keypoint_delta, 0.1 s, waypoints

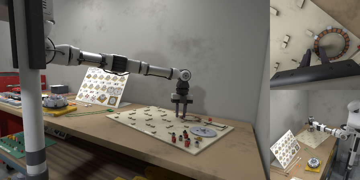R 267 269 927, 1 100 0, 100 -1 -4, 28. Base. Camera 299, 1 14 99, 100 -4 0

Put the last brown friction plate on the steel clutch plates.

R501504499 B500500500
